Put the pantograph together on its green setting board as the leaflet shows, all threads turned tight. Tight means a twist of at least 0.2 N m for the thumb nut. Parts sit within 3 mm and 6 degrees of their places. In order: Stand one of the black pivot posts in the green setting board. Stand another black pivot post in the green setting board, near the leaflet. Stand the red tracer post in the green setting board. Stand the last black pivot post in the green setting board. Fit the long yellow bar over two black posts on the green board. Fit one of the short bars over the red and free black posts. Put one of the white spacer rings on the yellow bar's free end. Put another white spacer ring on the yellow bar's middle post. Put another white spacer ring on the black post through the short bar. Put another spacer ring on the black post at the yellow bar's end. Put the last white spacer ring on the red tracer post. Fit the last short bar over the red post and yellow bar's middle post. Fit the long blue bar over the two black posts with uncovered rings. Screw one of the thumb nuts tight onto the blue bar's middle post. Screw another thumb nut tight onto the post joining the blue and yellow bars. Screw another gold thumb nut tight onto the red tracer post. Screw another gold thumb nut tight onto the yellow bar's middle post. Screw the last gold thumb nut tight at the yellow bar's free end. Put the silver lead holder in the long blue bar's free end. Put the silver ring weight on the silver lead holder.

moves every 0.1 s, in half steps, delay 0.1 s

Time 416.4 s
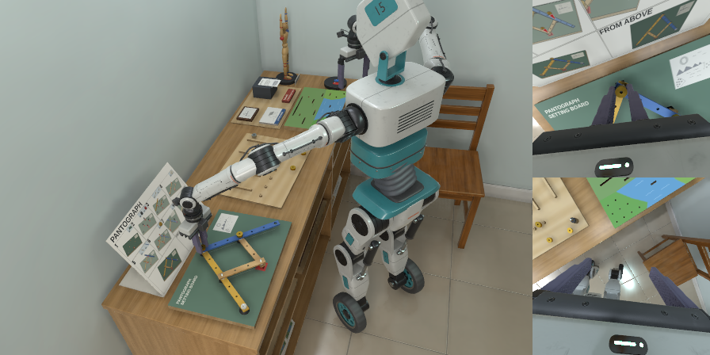C541 R577757693500600500585500553128e650702703 L412824521500600500557500582025e479721522

L500500500500534500500
L500500500500526500500
L500500500500526500500
L500500500500500500500
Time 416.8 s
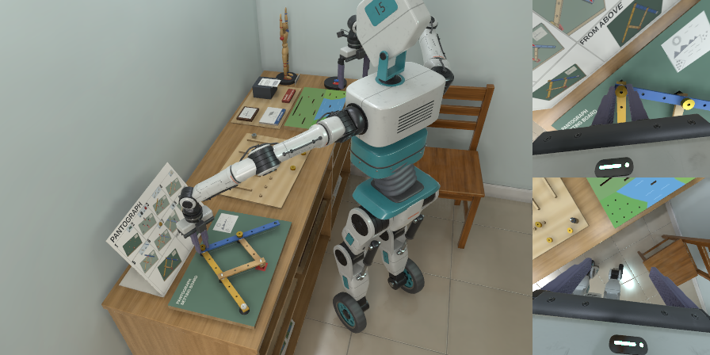C541 R577757693500600500585500553128e650702703 L412824521500600500577500564025e479721522

L500500500500488500500
hold
hold
hold
L500500500500532500500
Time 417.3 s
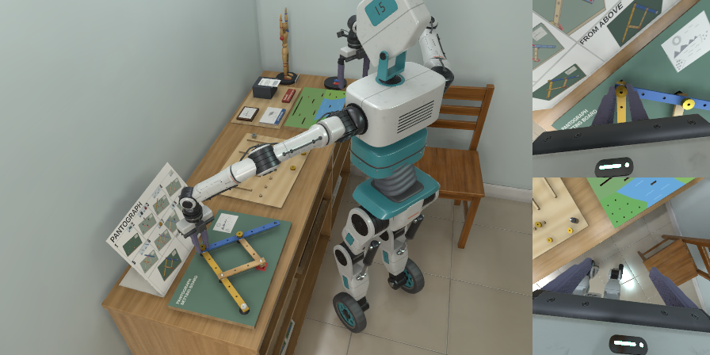C541 R577757693500600500585500553128e650702703 L412824521500600500575500566025e479721522

L500500500500564500500
L500500500500576500500
L500500500500576500500
L500500500500576500500
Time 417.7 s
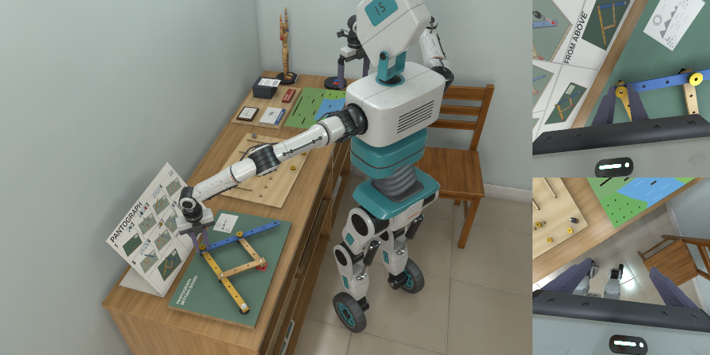C541 R577757693500600500585500553128e650702703 L412824521500600500597500526025e479721522

L500500500500574500500
L500500500500564500500
L500500500500550500500
L500500500500530500500
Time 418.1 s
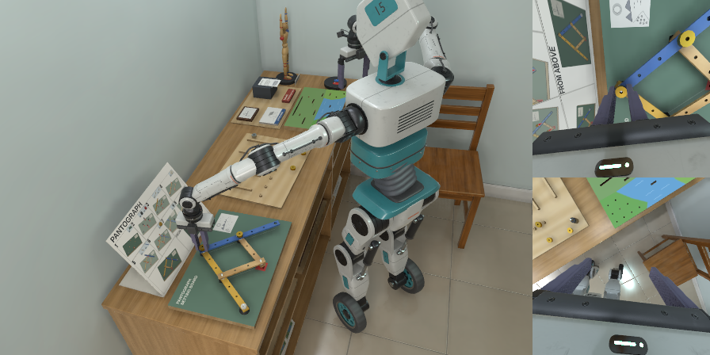C541 R577757693500600500585500553128e650702703 L412824521500600500597500476024e479721522

hold
hold
L500500500500502500514
hold
hold
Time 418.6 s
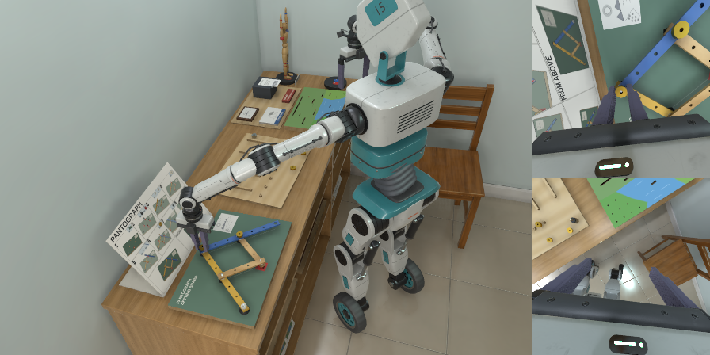C541 R577757693500600500585500553128e650702703 L412824521500600500595500469024e479722522

hold
hold
hold
L500498500
L500488500
